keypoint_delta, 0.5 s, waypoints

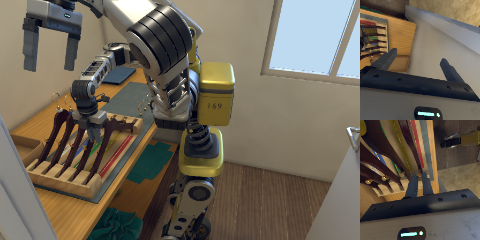R -317 593 755, 1 100 1, 96 0 -29, 13. L -276 209 523, -22 92 -33, -21 -37 -90, 110. Base. Camera 1166, 0 56 83, 100 0 0

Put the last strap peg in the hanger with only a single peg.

R500520500511501495487501503 L500500500 B500500500
